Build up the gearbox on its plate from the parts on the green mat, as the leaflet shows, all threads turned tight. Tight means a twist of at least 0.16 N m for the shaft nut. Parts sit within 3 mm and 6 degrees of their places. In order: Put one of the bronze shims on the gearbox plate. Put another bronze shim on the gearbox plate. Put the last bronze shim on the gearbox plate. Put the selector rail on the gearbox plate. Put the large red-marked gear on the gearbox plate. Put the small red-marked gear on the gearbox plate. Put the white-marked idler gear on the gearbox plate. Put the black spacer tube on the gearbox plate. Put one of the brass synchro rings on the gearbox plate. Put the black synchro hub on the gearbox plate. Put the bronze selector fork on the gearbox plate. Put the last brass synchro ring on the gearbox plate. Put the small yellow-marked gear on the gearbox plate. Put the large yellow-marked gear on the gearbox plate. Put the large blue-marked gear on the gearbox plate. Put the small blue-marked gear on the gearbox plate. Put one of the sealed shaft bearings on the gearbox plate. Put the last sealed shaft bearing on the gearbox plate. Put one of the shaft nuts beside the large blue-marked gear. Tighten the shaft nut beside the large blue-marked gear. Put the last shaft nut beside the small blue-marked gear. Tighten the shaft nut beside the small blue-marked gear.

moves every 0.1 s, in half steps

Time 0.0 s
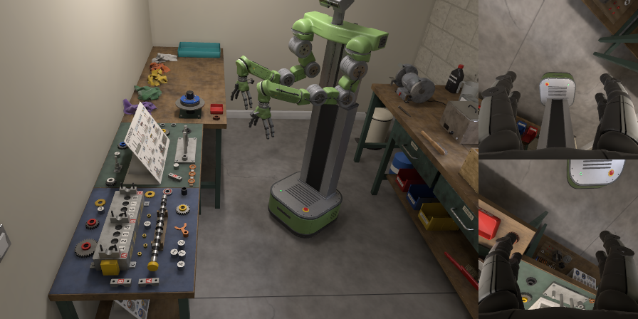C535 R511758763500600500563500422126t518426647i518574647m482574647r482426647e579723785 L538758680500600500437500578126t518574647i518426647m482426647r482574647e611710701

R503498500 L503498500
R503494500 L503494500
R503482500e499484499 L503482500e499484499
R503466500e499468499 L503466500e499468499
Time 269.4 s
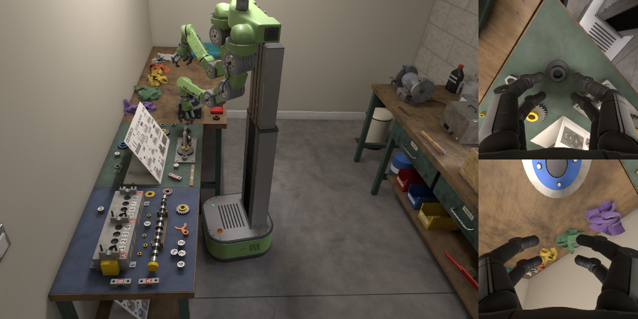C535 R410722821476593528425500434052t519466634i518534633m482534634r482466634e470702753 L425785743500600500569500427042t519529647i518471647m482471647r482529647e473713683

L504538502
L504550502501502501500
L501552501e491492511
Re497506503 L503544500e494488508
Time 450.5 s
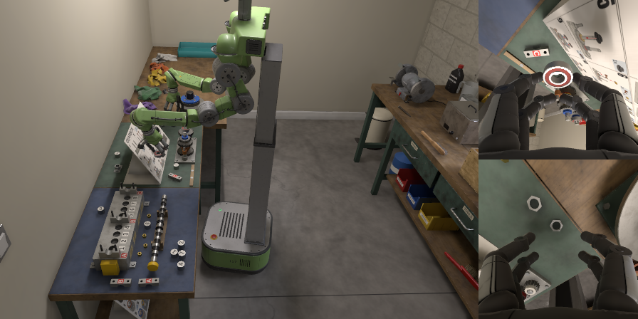C535 R405779758500600500560499580071t519457646i518543647m482543647r482458647e478715733 L406760630523593530420501560041t519528646i518471646m482490641r482510641e469704623

L480450594497502503500
L497456598498496504500
L515464600498488504500e524508521
L534472596498478504500e540514518
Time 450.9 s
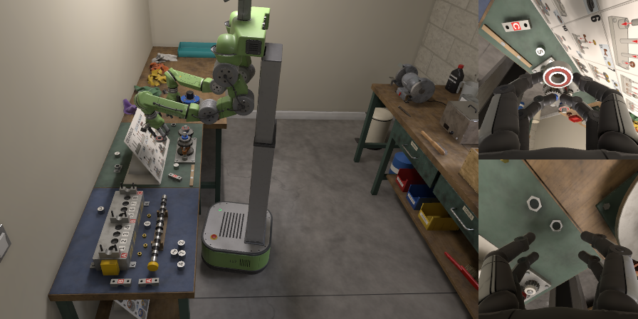C535 R405779758500600500560499580071t519457646i518543647m482543647r482458647e478715733 L407752651519594528417500555041t519528646i518471646m482490641r482510641e470704628

L551480592499472501500
L564490585500468500500
L570496580501464499500
L573504574503462500500
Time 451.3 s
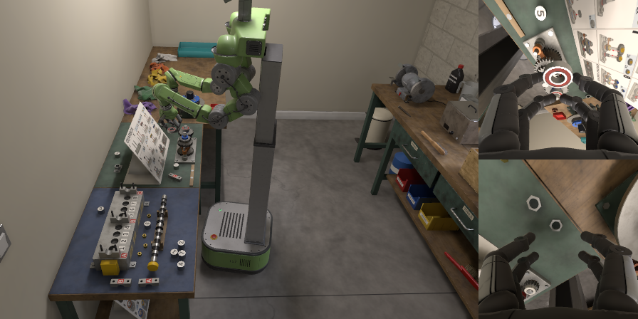C535 R405779758500600500560500580071t519457646i518543647m482543647r482458647e478716733 L420750669511594531406500533041t519528646i518471646m482490641r482510641e483710629

L573512572503464500500
L565518563503470497500
L547524549503478497500
L527520530501486499500
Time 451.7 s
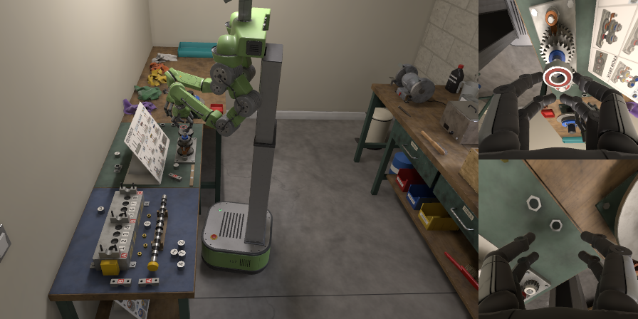C535 R405779758500600500560500580071t519457646i518543647m482543647r482458647e478716733 L432754682505594533401500514041t519528646i518471646m482490641r482510641e493718625

L511510512
hold
hold
hold
hold
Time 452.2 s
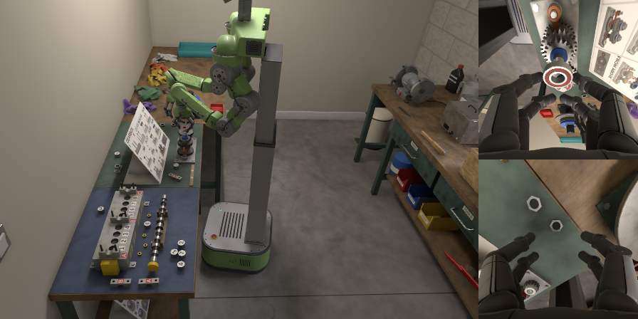C535 R405779758500600500560500580071t519457646i518543647m482543647r482458647e478716733 L432755682504594534401500512041t519528646i518471646m482490641r482510641e493719625

hold
L503500497
hold
hold
hold
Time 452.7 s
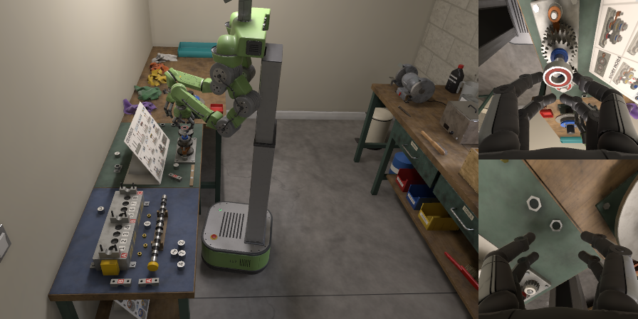C535 R405779758500600500560500580071t519457646i518543647m482543647r482458647e478716733 L432755682504594534401500512041t519528646i518471646m482490641r482510641e494719625

L500512500499500501500
L499526501
L501526501
L501518499
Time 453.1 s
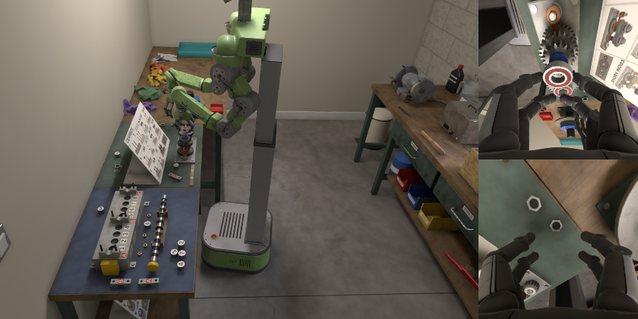C535 R405779758500600500560500580071t519457646i518543647m482543647r482458647e478716733 L432760682504594533401500512041t519528646i518471646m482490641r482510641e494721625

L501514499
L501516499
L501518499
L501522499
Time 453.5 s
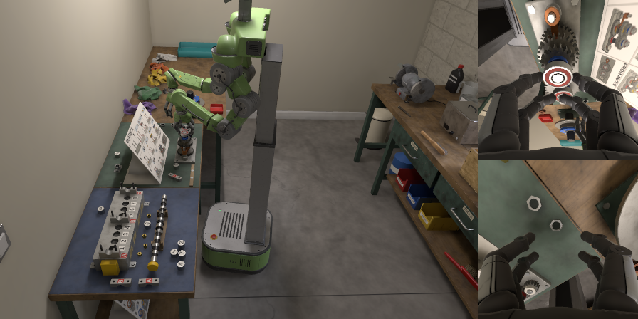C535 R405779758500600500560500580071t519457646i518543647m482543647r482458647e478716733 L432764682504594533401500512041t519528646i518471646m482490641r482510641e494722624

L503522500
L501516499
L501508499
hold
